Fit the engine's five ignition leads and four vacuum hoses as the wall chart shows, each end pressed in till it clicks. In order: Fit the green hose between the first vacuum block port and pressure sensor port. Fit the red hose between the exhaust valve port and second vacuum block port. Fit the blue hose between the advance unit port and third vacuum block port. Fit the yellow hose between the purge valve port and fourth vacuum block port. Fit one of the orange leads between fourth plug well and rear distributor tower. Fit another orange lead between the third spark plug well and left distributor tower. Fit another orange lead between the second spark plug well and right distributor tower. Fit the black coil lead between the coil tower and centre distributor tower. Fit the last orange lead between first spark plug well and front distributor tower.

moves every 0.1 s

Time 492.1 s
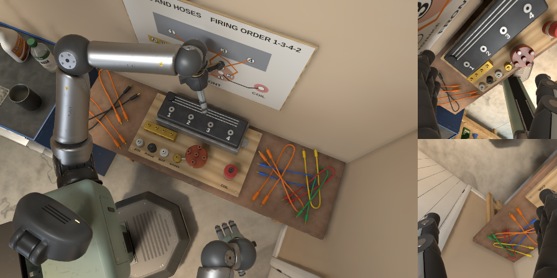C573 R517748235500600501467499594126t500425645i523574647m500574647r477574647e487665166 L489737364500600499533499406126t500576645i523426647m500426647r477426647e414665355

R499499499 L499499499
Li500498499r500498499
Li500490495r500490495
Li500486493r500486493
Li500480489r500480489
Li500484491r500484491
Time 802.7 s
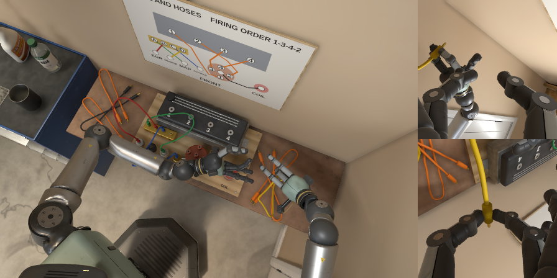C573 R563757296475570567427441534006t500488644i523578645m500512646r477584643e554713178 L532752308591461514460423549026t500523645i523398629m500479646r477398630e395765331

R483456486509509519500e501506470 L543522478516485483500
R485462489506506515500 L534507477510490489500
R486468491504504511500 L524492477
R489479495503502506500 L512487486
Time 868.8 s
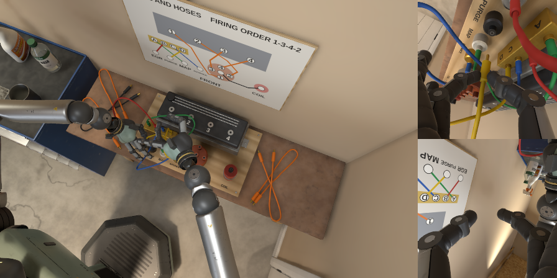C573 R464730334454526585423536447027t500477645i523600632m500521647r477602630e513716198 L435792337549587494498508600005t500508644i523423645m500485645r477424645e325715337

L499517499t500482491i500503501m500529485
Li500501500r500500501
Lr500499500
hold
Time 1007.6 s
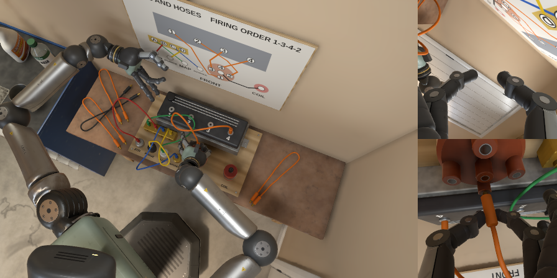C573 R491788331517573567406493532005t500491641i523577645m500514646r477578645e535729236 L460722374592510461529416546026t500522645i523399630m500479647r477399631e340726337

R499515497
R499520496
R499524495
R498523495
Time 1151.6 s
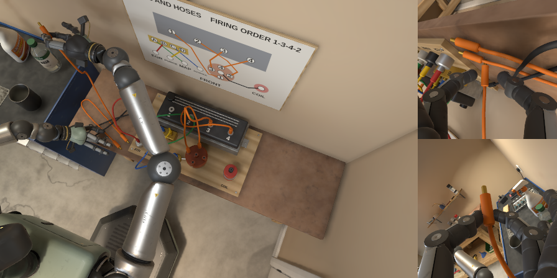C573 R377698394408501538529566570006t500488643i523577645m500512646r477578645e466716291 L384816351572567517447537577026t500522645i523397629m500479647r477397629e264748310

L529502512
L524500513
L518499511
L514499508
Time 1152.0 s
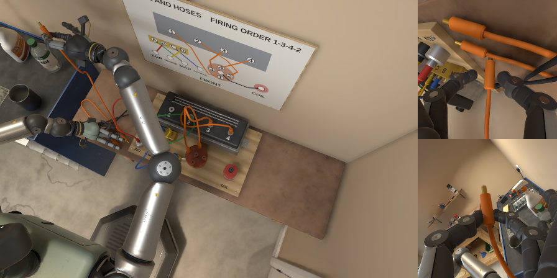C573 R377698395407501538529566570006t500488643i523577645m500512646r477578645e466716291 L395817357572567516447539575026t500522645i523397629m500479647r477397629e273754317

L507499504
Rm500446445
hold
hold
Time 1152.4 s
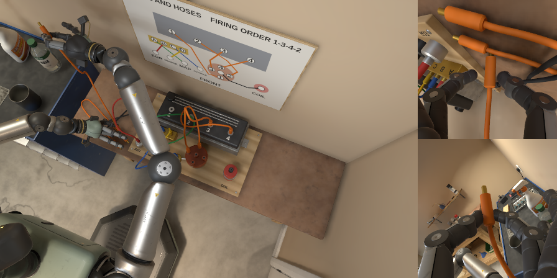C573 R377698394407501538529566570006t500488643i523577645m500512646r477578645e466716291 L396817358572567517447539575026t500522645i523397629m500479647r477397629e275755318

L499498500t500498500m500503500
L498498501t500495500m500505500
Lm500505500
Lt500496500m500505500
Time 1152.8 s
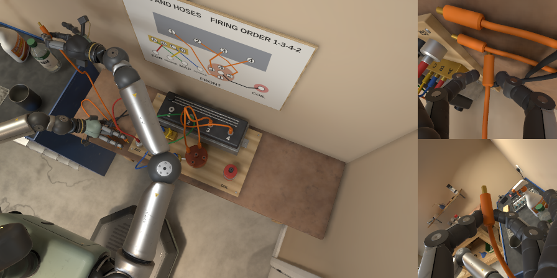C573 R377698394407501538529566570006t500488643i523577645m500512646r477578645e466716291 L396817359572567516447539575019t500519645i523397629m500483647r477397629e275754318

Lt500495500m500505500
Lm500505500
Lt500496500m500505500
Lt500493497i500501501m500512495r500501501
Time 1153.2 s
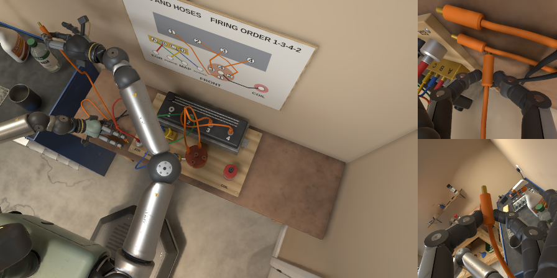C573 R377698394407501538529566570006t500488643i523577645m500512646r477578645e466716291 L396817359572567517447539575012t500516645i523397629m500486647r477397629e275754318

Lt500477488i500504504m500535478r500505504
Lt500464476i500506505m500550456r500506505
Lt500461471i500506505m500552449r500506505
Lt500462472i500508506m500552450r500506505
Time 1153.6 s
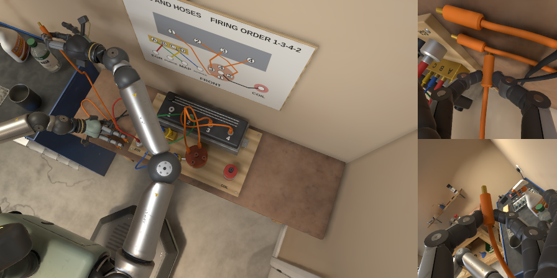C573 R377698394407501538529566570006t500488643i523577645m500512646r477578645e466716291 L396817359572567517447539575007t500513643i523404635m500488646r477402633e275754318

Lt500463474i500506504m500553450r500506505
Lr500507505
Li500501500r500507504
R501499488498500500500 L499496499500501500500r500506504
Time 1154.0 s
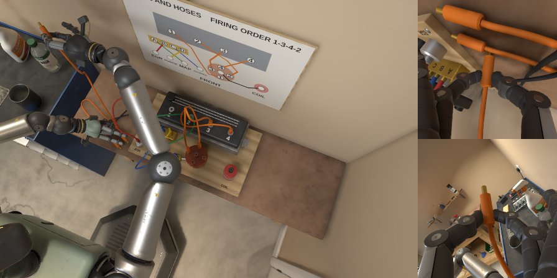C573 R377698394407501538529566570006t500488643i523577645m500512646r477578645e466716291 L396817359572567517447539575007t500513643i523414642m500488646r477410639e275754318

R501499472493501501500 L496491499501502500500i500497498r500507504
R503498456488502502500t500534478m500446444 L493485498502504500500r500507504
R504497444485503502500 L491480496503505501500m500553449r500505502
R503497438483503502500 L487476494504507501500r500503502
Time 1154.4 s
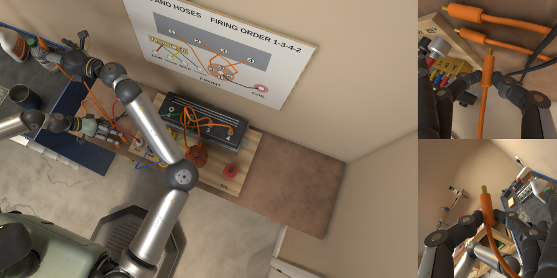C573 R378698378409505541530576557006t500488643i523577645m500512646r477578645e481719285 L393811358573567514451537579007t500513643i523415642m500488646r477418643e272751317

R502499436480504503500 L481473490505509501500r500503501
R503501436478505503500 L479472487505509501500r500504502
R506503437477505504500 L482472485505509501500r500502501
R513508439476506504500 L486472482505509502500r500502501
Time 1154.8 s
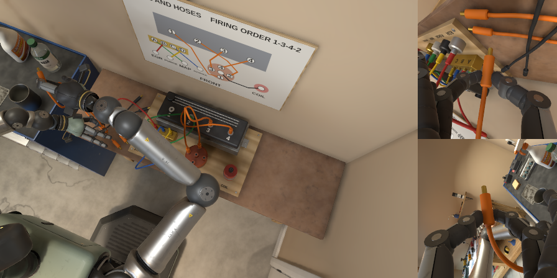C573 R379699352412514545528592528006t500488643i523577645m500512646r477578645e496721275 L384800353573567510461530587007t500513643i523415642m500488646r477421645e265743312

R521515444475507505500 L491472479505509502500
R527520448475508505500 L495472475505510501500
R532525452474509506500 L498472472505510501500
R535528458474510506500 L502472472505509502500
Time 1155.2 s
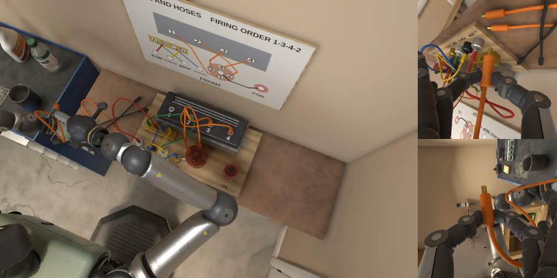C573 R390708330416524549521597489006t500488643i523577645m500512646r477578645e509724261 L381788343573568505473522594007t500513643i523415642m500488646r477422645e260737308

R538531464474511506500 L505472474504509502500
R540533469474512507500 L509471475504510501500
R542535472474513507500 L514469476505510501500
R542536475474514507500e519508447 L518468478505509501500e517495520
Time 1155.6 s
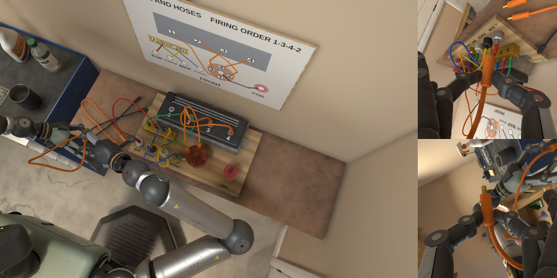C573 R407723316423535553506587451006t500488643i523577645m500512646r477578645e519729241 L385776332572570500486514598007t500513643i523414642m500488646r477422645e262735310

R543536477475515508500e516506444 L521468481505509501500e522494525
R544536480476515508500 L520473487505510502500
R545536482476516508500 L520477495505510502500
R545536484477517508500 L522481504505509501500
